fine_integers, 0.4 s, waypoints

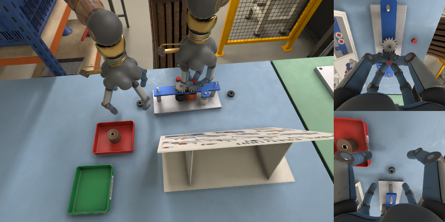R 530 -372 79, 0 0 -100, -64 76 0, 133, tips 0 -76 179, 77 0 179, 0 77 179, -76 0 179. L 546 -131 120, 0 0 -100, -79 -62 0, 14, tips 0 16 178, 16 0 178, 0 -18 178, -18 0 178. Base. Camera 961 -308 630, -52 9 -85, 22 97 -3
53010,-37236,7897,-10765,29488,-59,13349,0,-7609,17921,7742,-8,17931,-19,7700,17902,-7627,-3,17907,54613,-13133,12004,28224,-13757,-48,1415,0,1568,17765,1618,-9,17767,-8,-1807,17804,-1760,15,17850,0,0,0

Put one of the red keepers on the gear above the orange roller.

53008,-37249,7864,-10912,29448,-26,11931,0,-7205,17924,6727,-8,17931,-19,6698,17903,-6735,-3,17909,54552,-13000,11872,28162,-13891,121,0,0,-5,16786,-660,-9,16300,2,632,16267,804,-1,16162,27,32,-3
